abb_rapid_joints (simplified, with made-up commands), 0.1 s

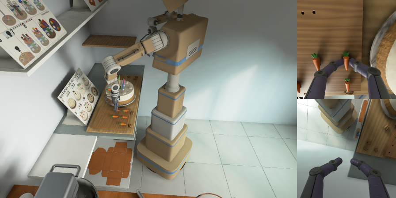R joints 87 23 -95 104 -84 -5 127, 358 -176 1111, 1 0 -100, 72 69 1, 19, tips 0 -18 146, 0 17 146. L joints 59 56 -116 88 -36 -15 -119, 263 425 884, 0 0 -100, 54 -84 0, 10, tips 0 13 147, 0 -13 147. Torso joints 743. Base. Camera -593 1195 1893, 45 -64 -62, -80 -59 3
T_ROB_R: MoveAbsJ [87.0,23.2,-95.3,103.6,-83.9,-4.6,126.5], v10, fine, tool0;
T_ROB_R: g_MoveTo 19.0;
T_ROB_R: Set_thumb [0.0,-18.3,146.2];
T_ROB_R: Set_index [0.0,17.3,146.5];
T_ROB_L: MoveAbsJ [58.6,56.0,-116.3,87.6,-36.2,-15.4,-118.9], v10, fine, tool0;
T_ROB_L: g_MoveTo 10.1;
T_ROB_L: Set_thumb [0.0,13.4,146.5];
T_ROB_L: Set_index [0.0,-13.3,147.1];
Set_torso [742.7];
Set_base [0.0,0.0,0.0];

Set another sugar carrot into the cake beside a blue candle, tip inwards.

T_ROB_R: g_MoveTo 19.3;
T_ROB_R: Set_thumb [0.0,-18.4,146.1];
T_ROB_R: Set_index [0.0,17.3,146.4];
T_ROB_L: MoveAbsJ [58.6,55.9,-116.3,87.5,-36.2,-15.4,-118.9], v10, fine, tool0;
T_ROB_L: g_MoveTo 0.0;
T_ROB_L: Set_thumb [0.0,8.3,144.3];
T_ROB_L: Set_index [0.0,-5.0,143.8];
